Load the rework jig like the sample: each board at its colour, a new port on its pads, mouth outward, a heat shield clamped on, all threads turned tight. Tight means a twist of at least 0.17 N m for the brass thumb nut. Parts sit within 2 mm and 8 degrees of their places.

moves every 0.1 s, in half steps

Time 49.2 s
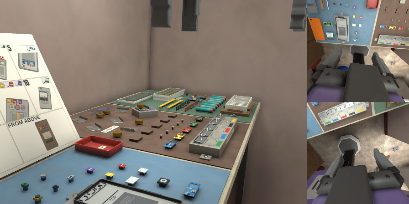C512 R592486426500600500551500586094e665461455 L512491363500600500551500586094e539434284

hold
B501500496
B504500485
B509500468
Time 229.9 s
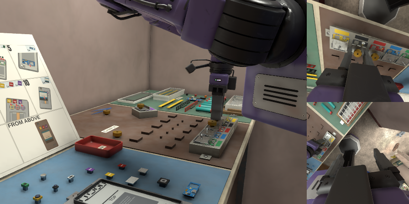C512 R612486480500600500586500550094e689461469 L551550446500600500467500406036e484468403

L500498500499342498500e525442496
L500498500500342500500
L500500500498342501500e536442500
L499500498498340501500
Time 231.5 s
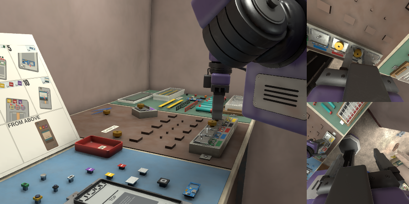C512 R612486480500600500586500550094e689461469 L551549446500600500516500599023e517433400

hold
hold
L500500500500528500500e477510503
L500500500500574500500
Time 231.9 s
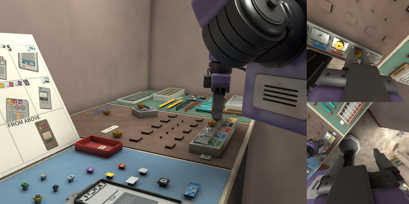C512 R612486480500600500586500550094e689461469 L551549446500600500517500599023e517433400

L500500500500618500500e428540509
L500500500500644500500
L500500500500654500500e416558511
L499500498500658500500
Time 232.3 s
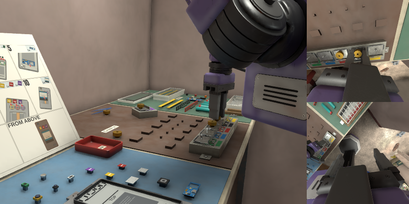C512 R612486480500600500586500550094e689461469 L551550446500600500576500565023e506440401

L499500498500658500500e426566508
L499500498500658500500
L499500498500658500500e437568505
L499500498500658500500
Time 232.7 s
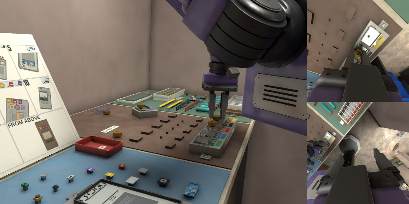C512 R612486480500600500586500550094e689461469 L551550446500600500599500484023e495450402

L499500498500658500500e451568505
L497500499500660500500
L497500499501660502500e462566504
L497500499501660502500
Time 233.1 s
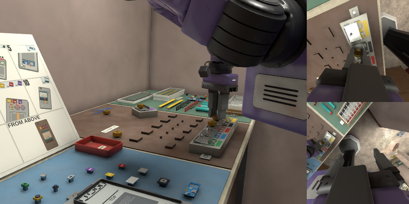C512 R612486480500600500586500550094e689461469 L551550446500600500551500414023e488460403

L497500499501658502500e467566501
L497500499500658500500
L497500499502658499500
L497500499502660499500e479558497
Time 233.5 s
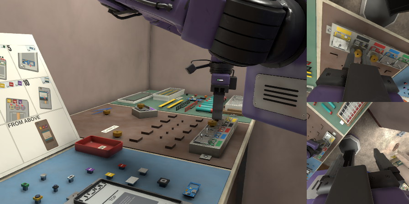C512 R612486480500600500586500550094e689461469 L551550446500600500467500406023e483470404

L497500499502660499500
L498500501502660499500e483558497
L498500501502658499500e486560498
L498500501502658499500
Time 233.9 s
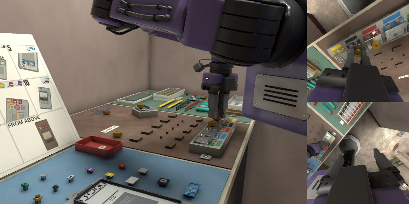C512 R612486480500600500586500550094e689461469 L551550446500600500406500465023e481479404

L498500501502658499500e489560496
L498500501502660499500
L498500501502634499500
L498500501502588499500
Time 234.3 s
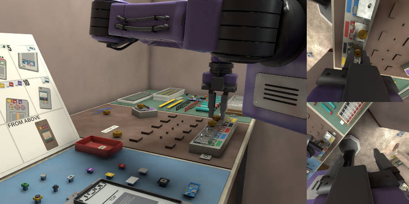C512 R612486480500600500586500550094e689461470 L551550446500600500412500547023e479487403

hold
hold
hold
L498500501500500500500
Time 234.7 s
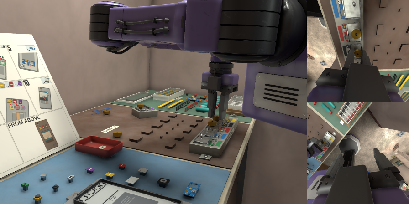C512 R612486480500600500586500550094e689461470 L551550446500600500422500563023e479488403

L498500501500498500513
hold
hold
L502498499
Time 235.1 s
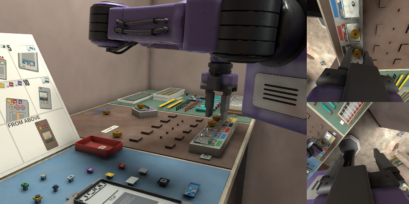C512 R612486480500600500586500550094e689461470 L551550446500600500422500562036e479488403

L502498499500492500500e500504500
L502498499500452500500e504490503
L500500500500406500500
L500500500500368500500e506458504
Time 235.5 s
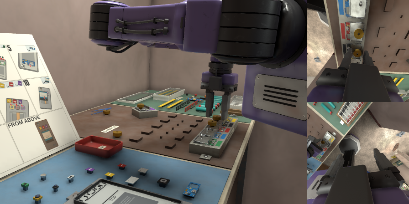C512 R612486480500600500586500550094e689462469 L551550446500600500411500545036e479487403

L500500500500350500500
L502500499499344498500e507450501
L500500500499342498500
L500500500500340500500e512446501
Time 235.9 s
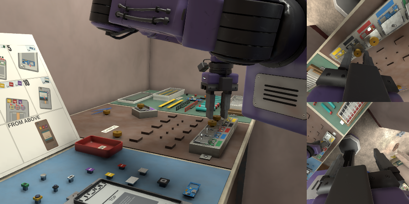C512 R612486480500600500586500550094e689461469 L551550446500600500406500465036e481479403

L500498500500340500500
L500498500500340500500e515446499
L500498500500340500500
L499500498499342498500e521446498
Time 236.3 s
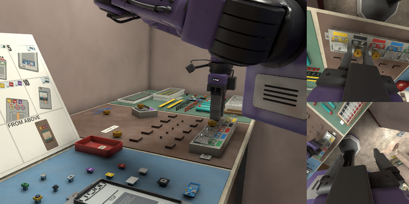C512 R612486480500600500586500550094e689461469 L551550446500600500467500406036e483470403

L500500500499342498500
L500500500499342498500e529442499
L500500500498340501500e533440499
L500498500498340501500
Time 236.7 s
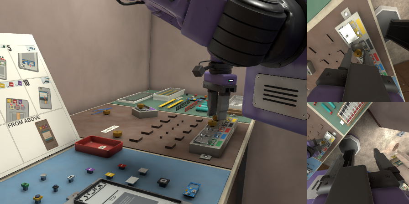C512 R612486480500600500586500550094e689461469 L551550446500600500551500414036e488460403

L500500500500340500500e541440497
L500498500500342500500
L499500498500342500500e546440494
L499500498499342498500
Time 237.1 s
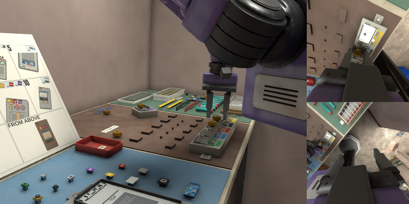C512 R612486480500600500586500550094e689461469 L551550446500600500599500484036e495450403

L500500500500340500500e562438494
L498500501500340500500
L498498501500340500500e573442490
L498498501500342500500
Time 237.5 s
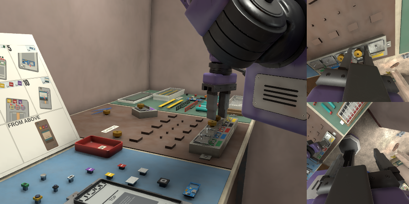C512 R612486480500600500586500550094e689461469 L551550446500600500582500557036e505440402

L500498500500350500500e575452489
L498500501500390500500
L498500501500436500476
hold
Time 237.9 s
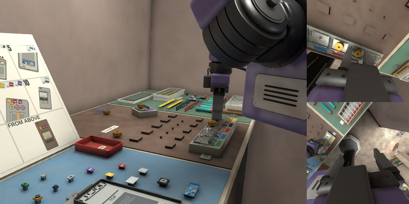C512 R612486480500600500586500550094e689461469 L551550446500600500518500598028e515434400

hold
L500500500
L500500500500508500500
L500500500500550500500
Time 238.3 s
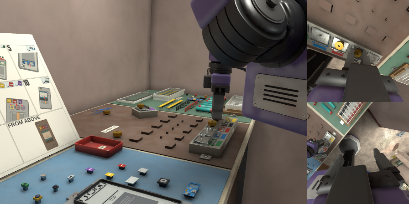C512 R612486480500600500586500550094e689461469 L551550446500600500515500599023e516434400

L500500500500596500500e445530507
L500500500500634500500
L500500500500650500500e418556510
L500500500500656500500
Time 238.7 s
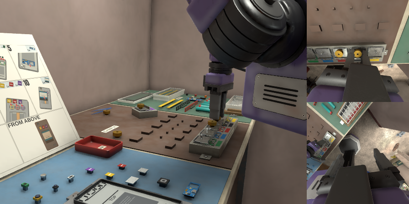C512 R612486480500600500586500550094e689461469 L551550446500600500569500573023e507439401

L499500498500658500500e423566507
L499500498499658498500
L499500498499658498500e436568506
L499500498500658500500
